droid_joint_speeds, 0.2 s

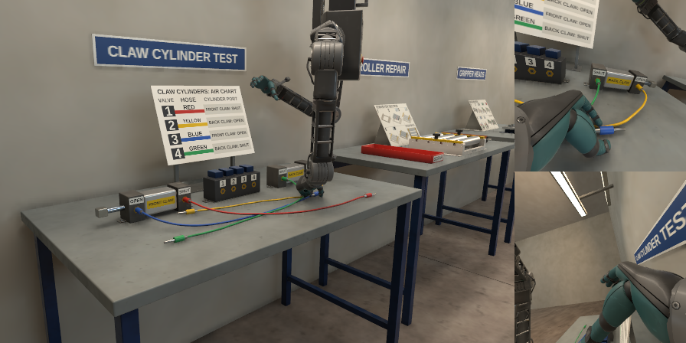R joints -1 15 -34 126 80 -49 -12, 300 117 395, -34 85 -41, 60 53 60, 96, tips 15 -12 123, 21 106 124, 4 106 125, -13 107 122. L joints -28 77 -60 84 16 50 58, 46 374 16, -30 -65 -70, -91 42 -1, 16, tips 15 -25 124, 15 -69 125, 6 -43 75, -10 -40 66. Torso joints 538. Base. Camera -112 1824 413, 25 -94 -21, -97 -26 1

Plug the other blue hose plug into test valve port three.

[0.00, 0.00, 0.00, 0.00, 0.00, 0.00, 0.00, 0.00, 0.000, 0.000, 0.000, 0.000, 0.000, 0.000, 0.000, 0.000, 0.000, 0.000, 0.000, 0.000, 0.01, 0.00, 0.00, 0.01, -0.02, 0.00, 0.00, 0.84, 0.000, 0.000, 0.000, 0.000, 0.000, 0.000, 0.000, 0.000, 0.000, 0.000, 0.000, 0.000, 0.000, 0.000, 0.000, 0.00]
